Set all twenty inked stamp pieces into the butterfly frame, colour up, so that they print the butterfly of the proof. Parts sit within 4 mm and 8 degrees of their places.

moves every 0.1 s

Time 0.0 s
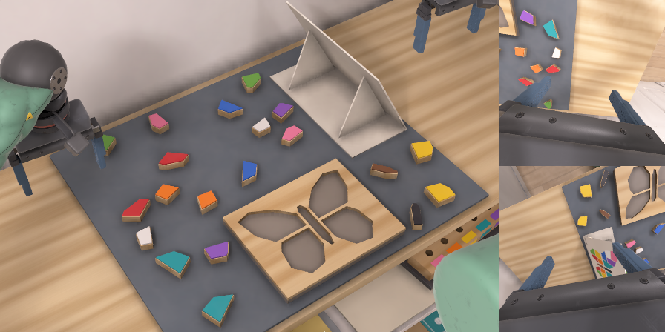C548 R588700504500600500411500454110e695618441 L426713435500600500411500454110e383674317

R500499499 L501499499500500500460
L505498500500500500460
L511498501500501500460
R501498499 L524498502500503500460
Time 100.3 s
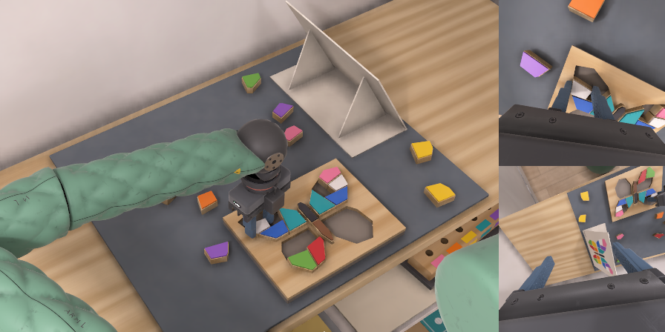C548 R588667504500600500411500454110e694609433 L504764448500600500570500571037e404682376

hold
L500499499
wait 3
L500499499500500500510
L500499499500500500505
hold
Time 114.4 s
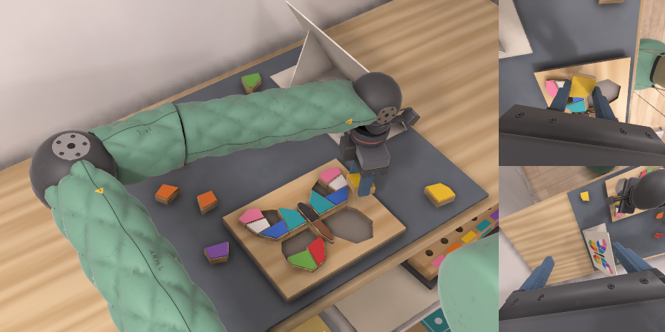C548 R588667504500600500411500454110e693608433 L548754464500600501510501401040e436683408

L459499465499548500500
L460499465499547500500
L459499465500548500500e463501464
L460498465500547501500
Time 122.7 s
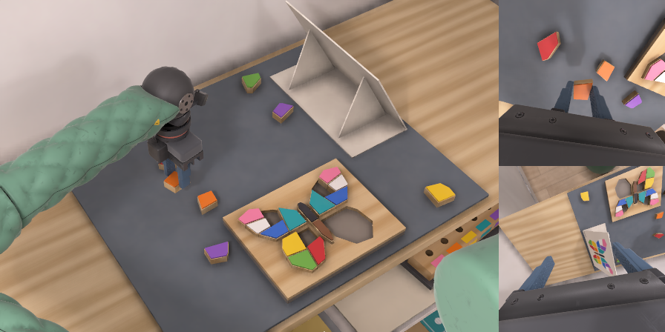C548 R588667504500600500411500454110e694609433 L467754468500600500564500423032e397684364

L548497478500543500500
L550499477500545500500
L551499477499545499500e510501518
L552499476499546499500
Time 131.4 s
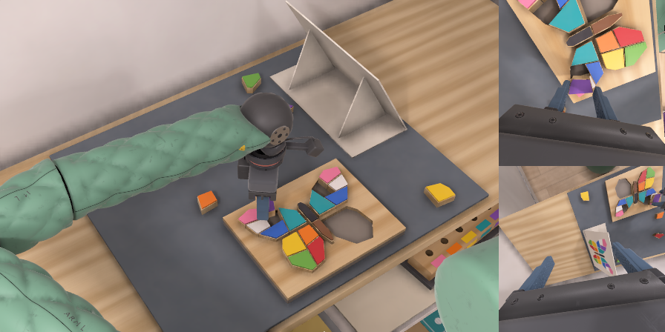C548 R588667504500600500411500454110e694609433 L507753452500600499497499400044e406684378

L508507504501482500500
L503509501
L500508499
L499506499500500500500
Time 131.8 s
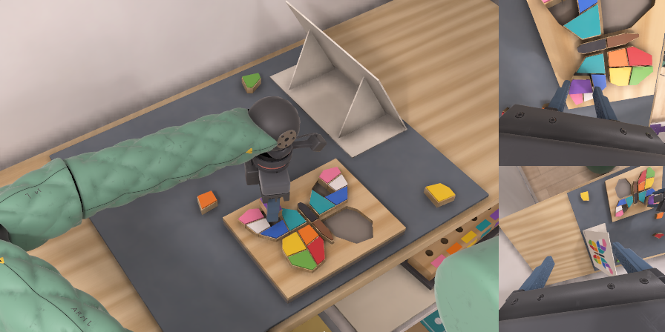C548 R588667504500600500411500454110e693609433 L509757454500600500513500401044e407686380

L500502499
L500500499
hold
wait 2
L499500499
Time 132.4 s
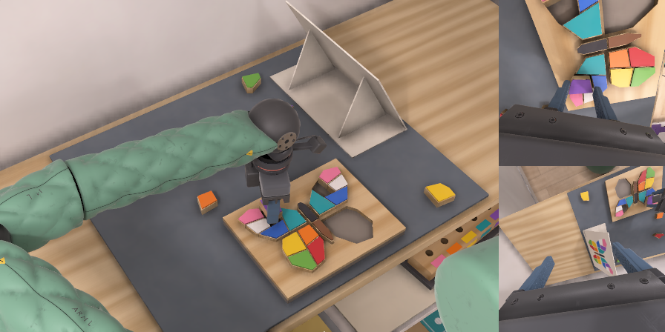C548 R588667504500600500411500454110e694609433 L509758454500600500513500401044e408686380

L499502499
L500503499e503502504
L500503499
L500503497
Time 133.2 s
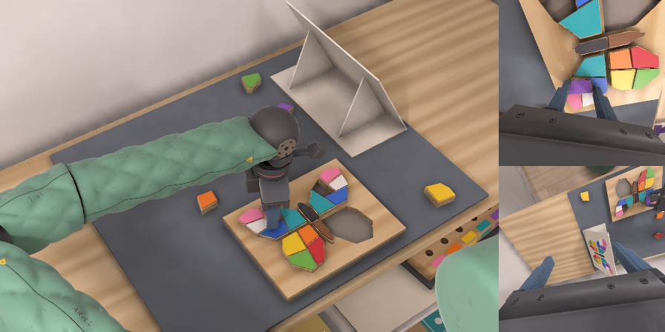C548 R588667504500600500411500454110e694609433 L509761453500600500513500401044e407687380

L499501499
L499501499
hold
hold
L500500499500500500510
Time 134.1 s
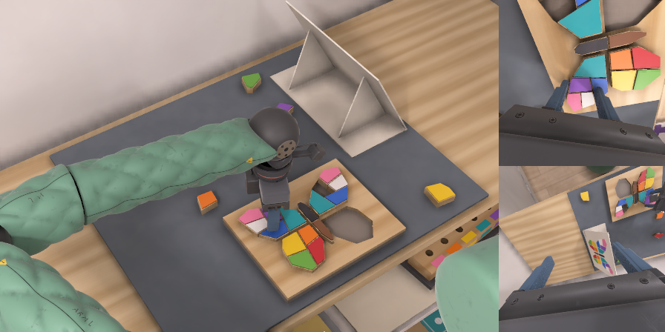C548 R588667504500600500411500454110e694609433 L509762453500600499513499401049e408688380

hold
L499498499
L499494499
L498490500
L494486503
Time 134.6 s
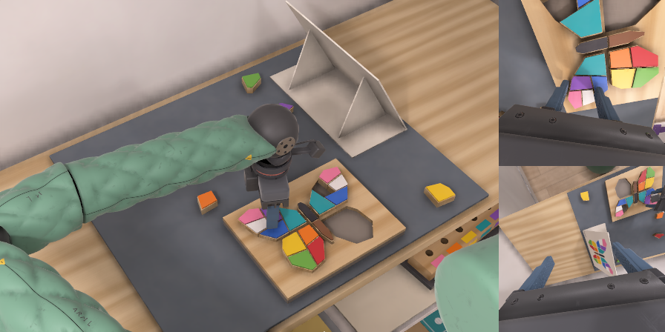C548 R588667504500600500411500454110e694609433 L508760453500600500513500401049e407687380

L484487511500499500493
L470490522500498500500
L457494533501497500500e496499494
L447496542501496500500
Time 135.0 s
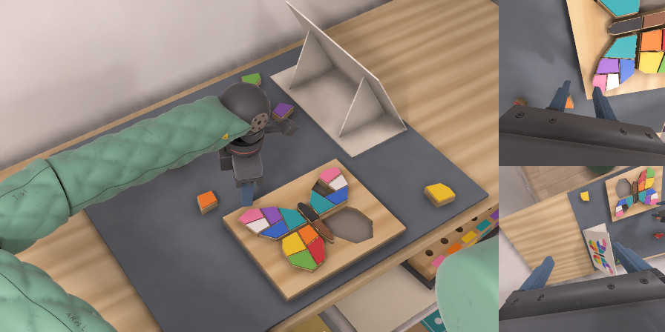C548 R588667504500600500411500454110e694609433 L494757464500600500517500401042e405685377

L442498545500495500500
L440499546500495500500
L441500545501496501500
L446502542501496501500e506505509
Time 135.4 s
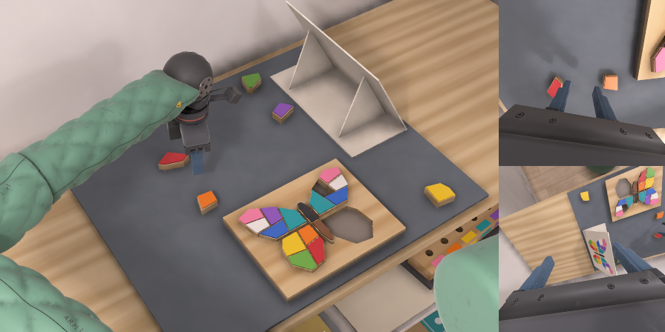C548 R588667504500600500411500454110e694609433 L473757482500600499522499403042e405687376

L456505534
L469508523501498500500
L484509512
L494506504
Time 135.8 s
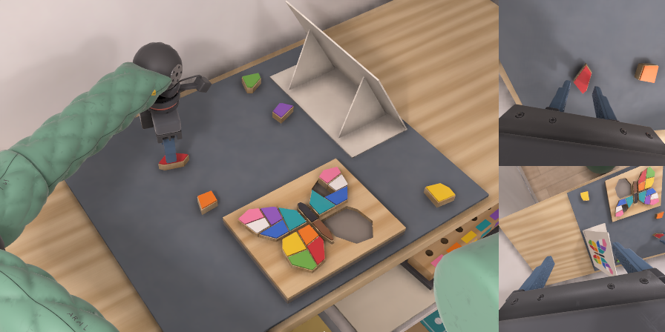C548 R588667504500600500411500454110e694609433 L459760493501600500526500403042e406689378

L500503500
hold
hold
hold
hold
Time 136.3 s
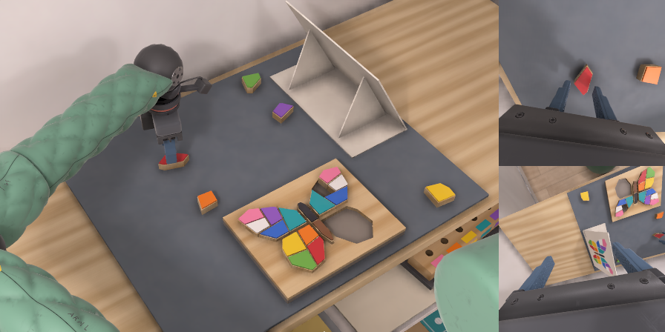C548 R588667504500600500411500454110e694609433 L459761493500600500525500403042e406690379

L499505499
L499510499
L500512499
L500510499
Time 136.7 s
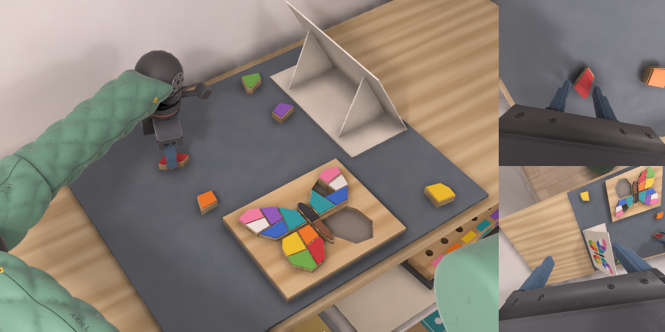C548 R588667504500600500411500454110e694609433 L459766493500600500525500403042e406691379

L500507499
L499504498500500500487
hold
hold
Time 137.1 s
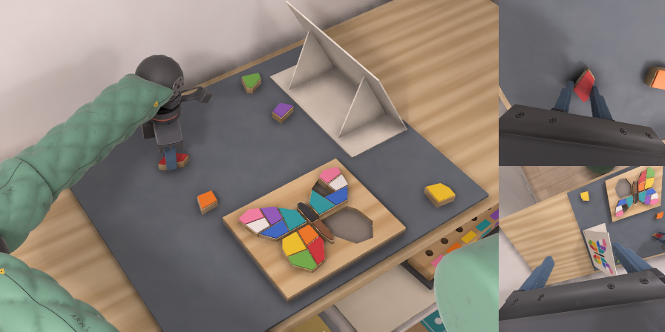C548 R588667504500600500411500454110e694609433 L459767493500600500525500403032e406693379

hold
L500497499
L500491499500500500496
L501482499
L504473497
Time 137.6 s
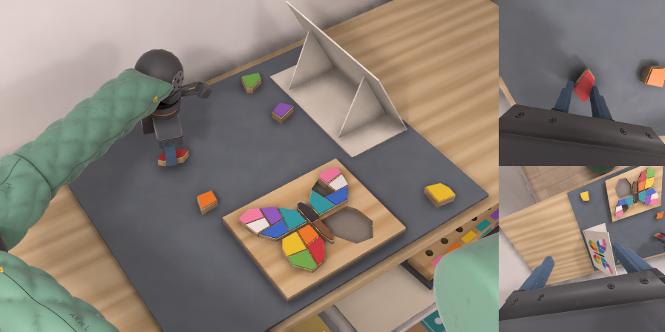C548 R588667504500600500411500454110e694609433 L459763493500600500525500403032e406691379

L510469493500502500500
L525475485500506500500
L540482477500510500500e504492505
L553492470500512500500e506495508
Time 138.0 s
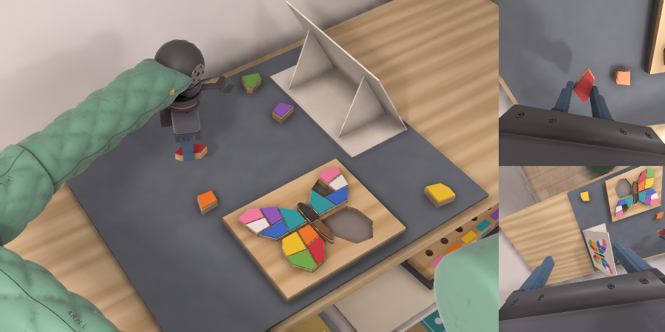C548 R588667504500600500411500454110e694609433 L472754486500600500516500401032e406686378

L560497466500513500500e508499511
L565499463500515500500e510503514
L565498463500515499500e512503516
L564499463499515499500e515501519
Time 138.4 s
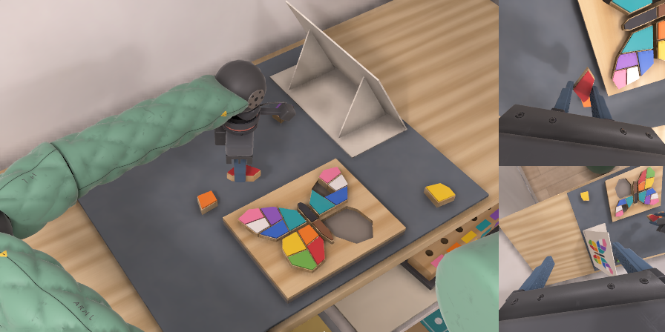C548 R588667504500600500411500454110e694608433 L498754471500600501495501400032e409684382

L565500463499515499500
L566498463500515500500
L566498463500514500500
L564499464500514499500e527502529
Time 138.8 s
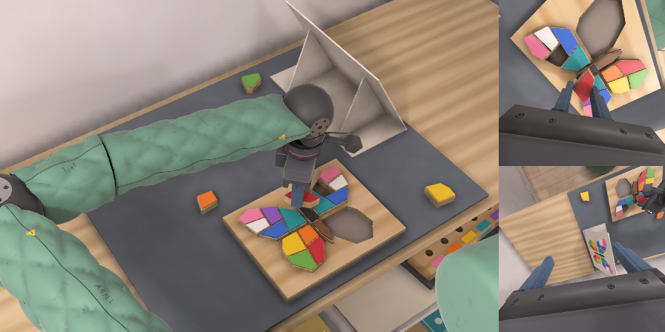C548 R588667504500600500411500454110e694609433 L526754456499600500474500403032e417684391

L560500466499514499500e530502530
L547501473500511500500
L533504481500507500500
L516507490500504499500
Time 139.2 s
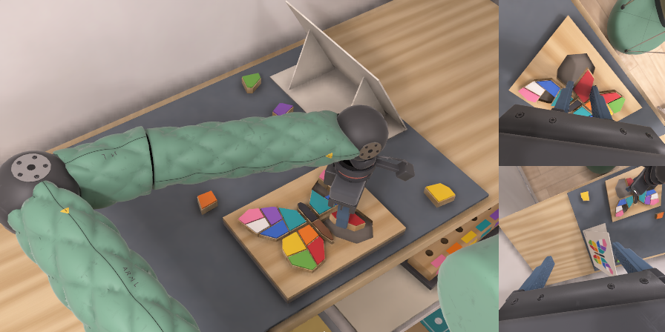C548 R588667504500600500411500454110e693608433 L543755447499600500461500408032e427684401

L506509495
L500507498
L499505499
L500503499
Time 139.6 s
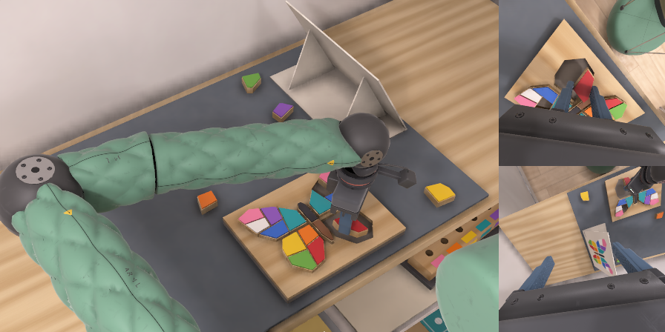C548 R588667504500600500411500454110e693608433 L544759446500600500460500408032e428686402

hold
hold
hold
L499498499500500499500
L499497498498500496500
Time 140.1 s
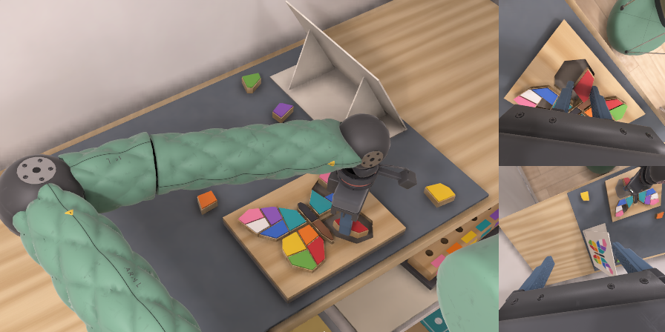C548 R588667504500600500411500454110e693608433 L544759446500600500460500409032e428687402

L499497498496500493500
L499499498496499494500
L499501499
L500503499
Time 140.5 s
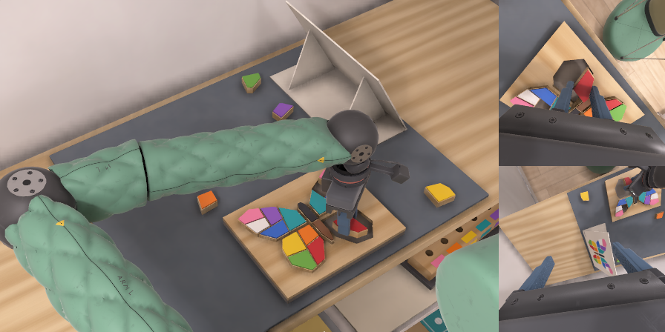C548 R588667504500600500411500454110e693608433 L544759446507600495460499408032e425690400

L500504499
L500504499
L500503499
L500503498
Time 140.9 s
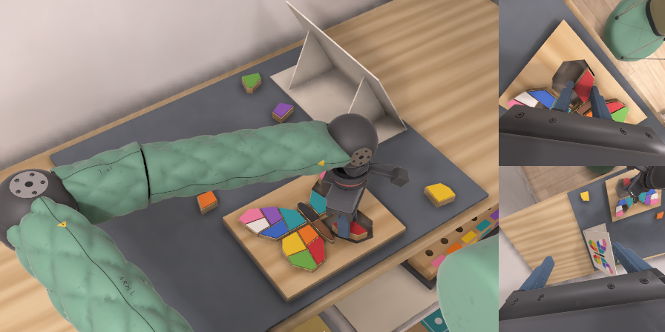C548 R588667504500600500411500454110e693609433 L544761446507600495460499408032e425692400

L499504498
L499504498
L499504498
L499503497
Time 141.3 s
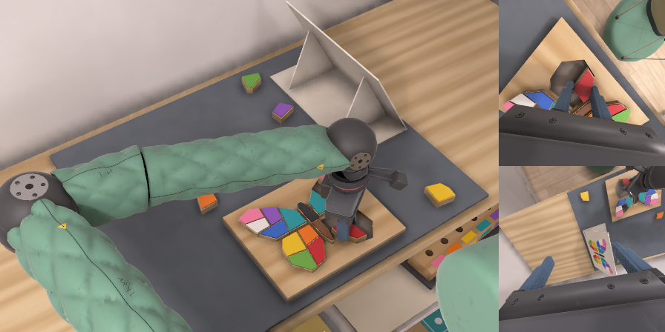C548 R588667504500600500411500454110e693609433 L544764446507600495460499408032e425693400

L499501497
hold
L499499497500500500500
hold
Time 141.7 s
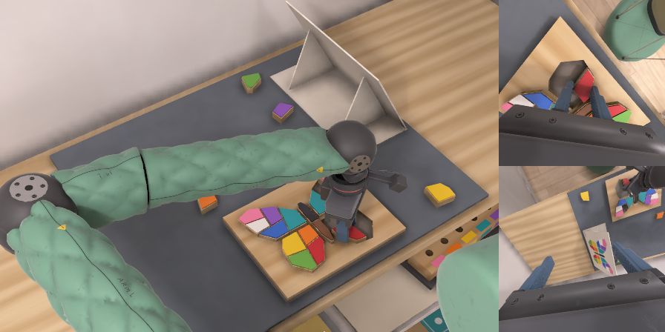C548 R588667504500600500411500454110e693608433 L544764445508600496460500408032e425693399

hold
L500499499500500500500
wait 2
L499498498
L499498498500500500510
L499498498500500500505
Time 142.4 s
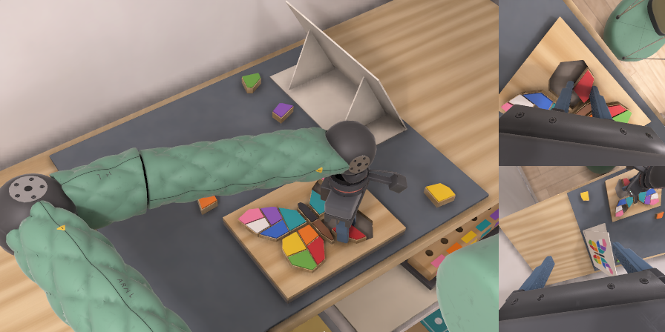C548 R588667504500600500411500454110e693609433 L544764445508600496460500408032e424693399

hold
hold
hold
L500496499
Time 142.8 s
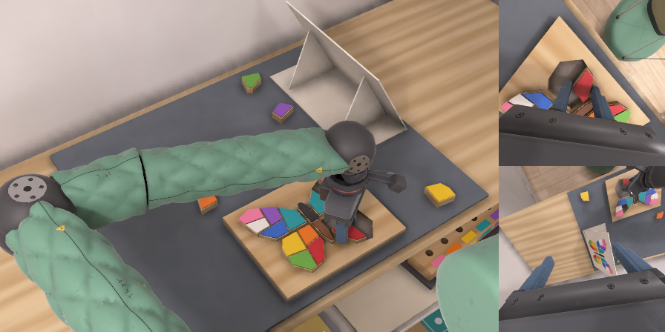C548 R588667504500600500411500454110e693608433 L544764445508600496460500408037e424693399

L500491499
L498485501500497500500
L496481504500493501516
L490483514499482501500
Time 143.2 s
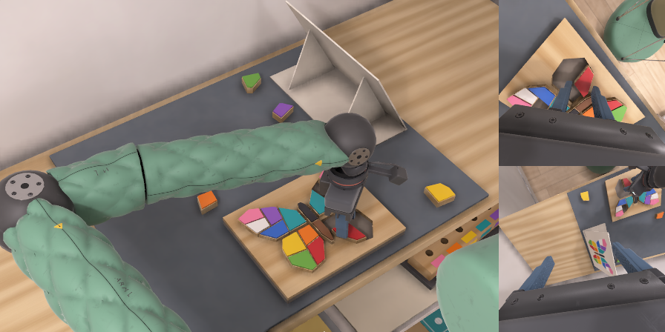C548 R588667504500600500411500454110e694609433 L543759446507600496464499407037e424690399

L483488525498470502500
L477495536498459502500
L474497543498452502500e503496502
L473499546497448502500
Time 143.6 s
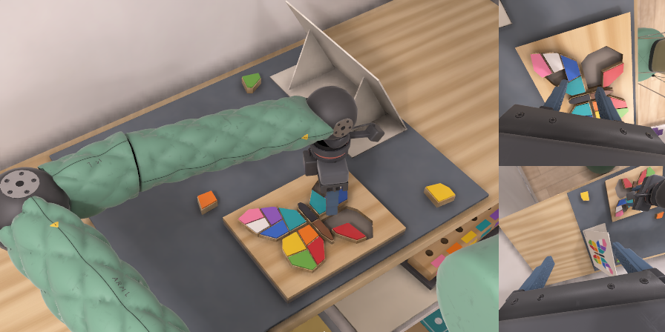C548 R588667504500600500411500454110e693609433 L535757460507600497518496402053e423688398

L473498546498447503500
L474498547498447503500
L476498547499447503500
L476499548499447503500
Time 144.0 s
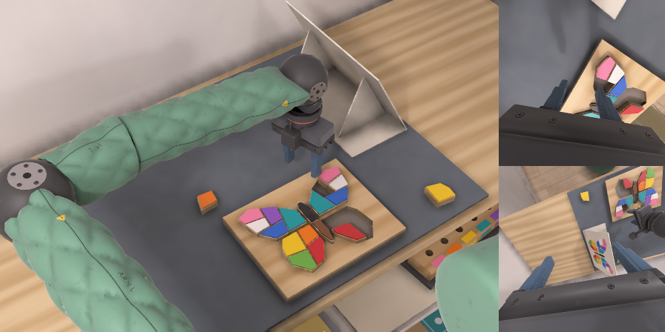C548 R588667504500600500411500454110e694609433 L524756481505600497582494443053e426687400

L477498548499448502500e517499515
L478498548499447502500e520499517
L479498548499447502500e523501519
L480500549499447502500e526503520
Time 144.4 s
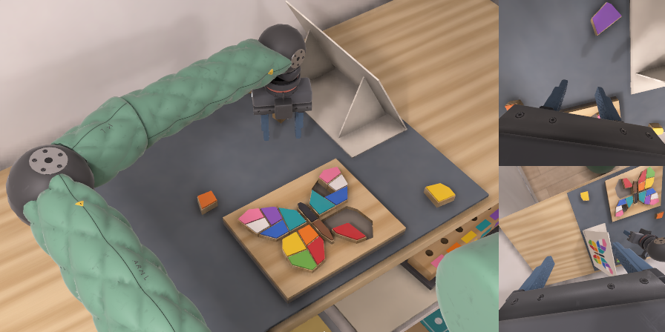C548 R588667504500600500411500454110e694608433 L515756502504600498599497516053e433685406

L481498550500448503500
L482498550500448503500
L483498550500447502500
L484499550501447502500
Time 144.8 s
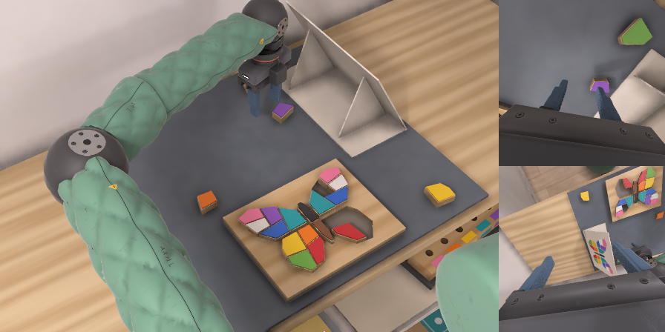C548 R588667504500600500411500454110e694609433 L507756523502600498560500580053e444685414

L485498550501447502500
L487500548501450502500
L488503544501455502500
L492507532501466501500
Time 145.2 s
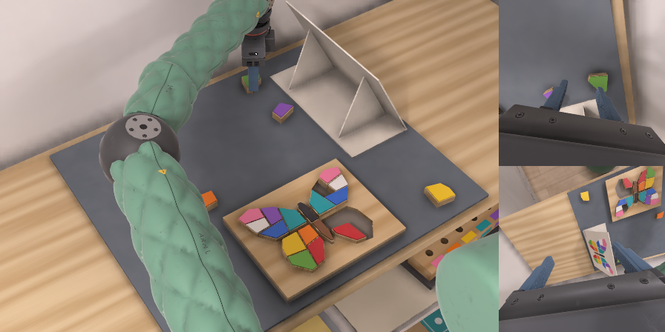C548 R588667504500600500411500454110e694608433 L501757544501600499491501600053e463688424

L495508520501477501500
L497508509501488501500
L499506502
hold
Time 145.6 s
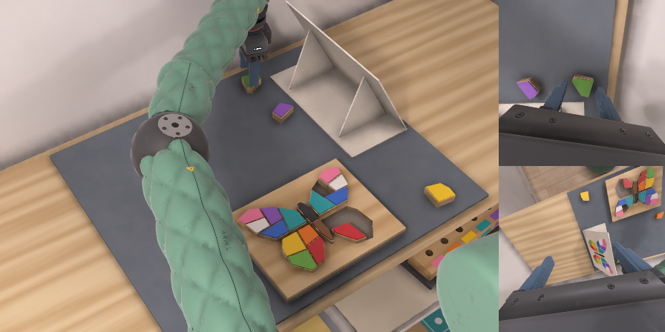C548 R588667504500600500411500454110e693608433 L500761550500600499469501595053e470691427

hold
hold
L501504498
L501510499
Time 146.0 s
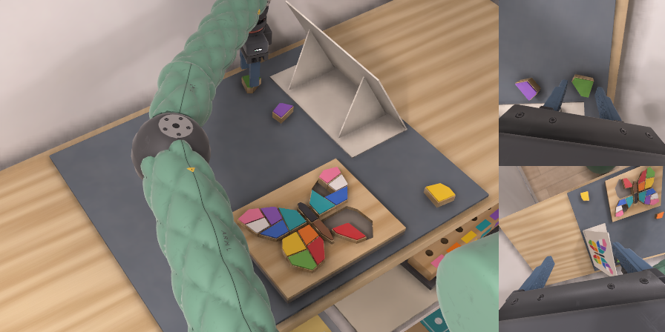C548 R588667504500600500411500454110e694608433 L500762551500600500470500595053e471692427

L501512499
L500510498
L499506498
L499502498500500500487
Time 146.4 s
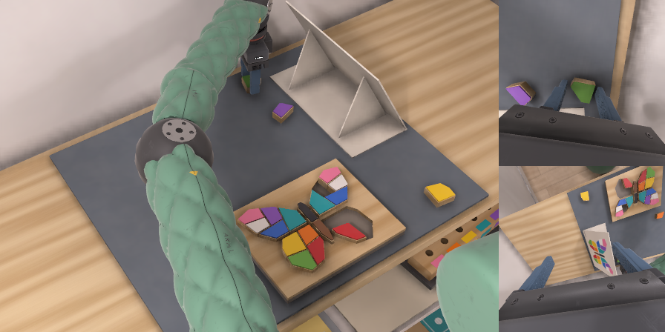C548 R588667504500600500411500454110e694608433 L500767551500600500470500595053e471694427

L500500498
hold
hold
L500497498
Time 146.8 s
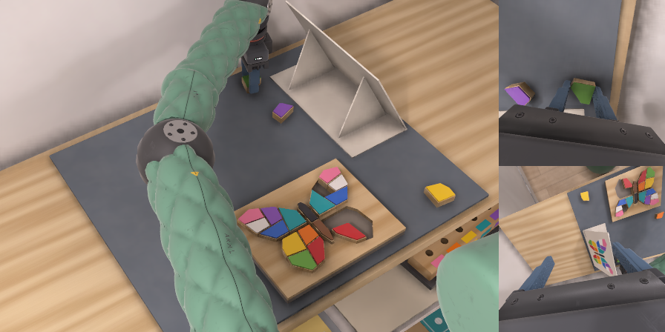C548 R588667504500600500411500454110e694608433 L500767551500600500470500595042e472695427

L500490498
L500482497501500500496
L500473495501503500500
L501469492500509500500
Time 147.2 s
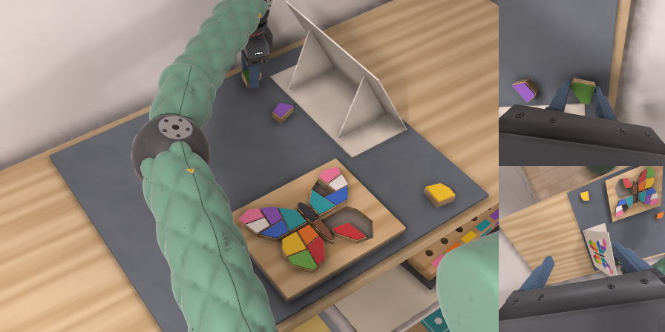C548 R588667504500600500411500454110e694608433 L500762550500600500471500596042e470691427

L504473485500520500500
L507483477500532500500
L508491471500542500500
L511496467499549499500
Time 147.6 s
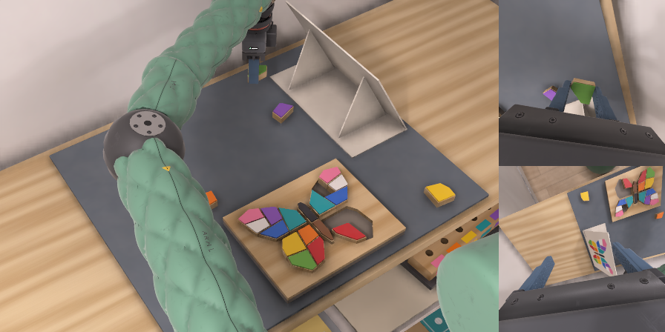C548 R588667504500600500411500454110e694608433 L503754542499600501513499599042e460685422

L513498464499552499500
L513498464499553500500
L513498465500553500500
L513499465500553500500
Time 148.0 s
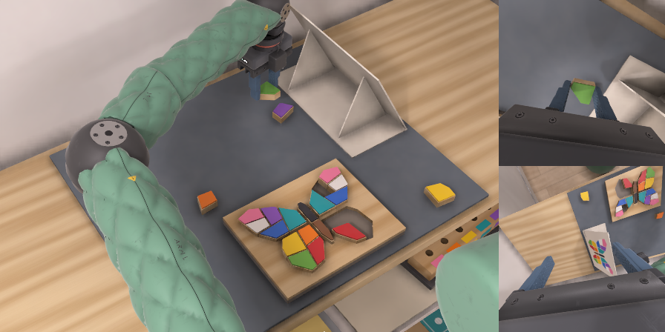C548 R588667504500600500411500454110e694608433 L508754528500600500578500562042e448684416

L513499465500552500500
L514498466499552500500e490502494
L514498466499552500500
L515498466499552499500
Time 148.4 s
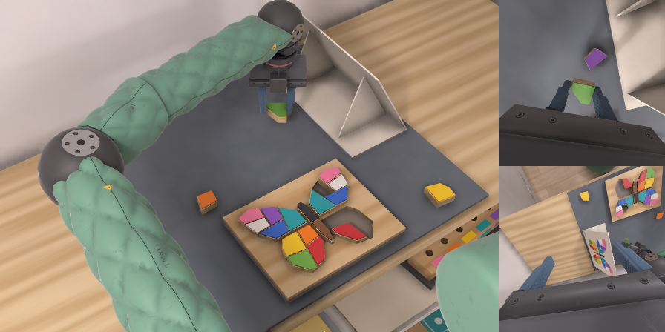C548 R588667504500600500411500454110e694608433 L514754514499600500599501490042e440683411

L514499466499552499500
L515498465500553500500
L515498466500552500500
L517499466500554500500
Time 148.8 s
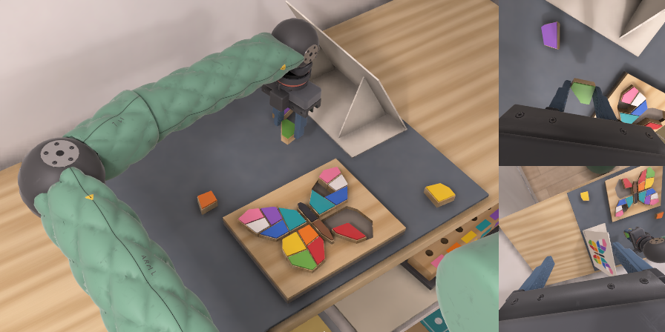C548 R588667504500600500411500454110e694608433 L520754500500600501566501425042e434684407

L517499466499553500500e496503497
L517499466499553500500
L517498467499553500500
L517498467500553500500
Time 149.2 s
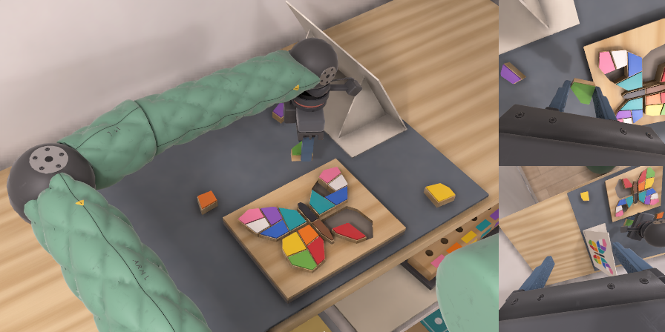C548 R588667504500600500411500454110e694609433 L527754486500600500494500400042e432684405

L518498468500553499500
L518499468499553500500
L518499468499552500500e502504502
L519499467500553500500e501502501
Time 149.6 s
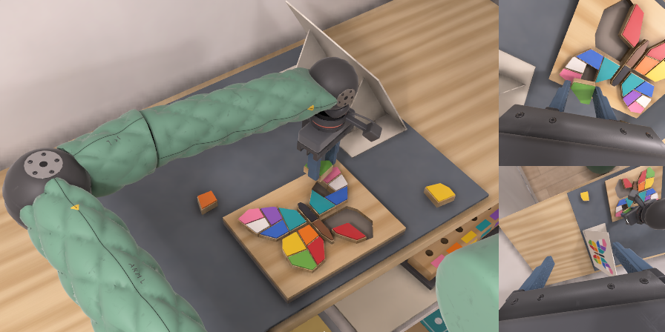C548 R588667504500600500411500454110e694608433 L535754473500600500427500432042e430685404

L519498468500553500500e502503502
L520499468500552500500e503504503
L521498469499552500500
L520499469499552500500
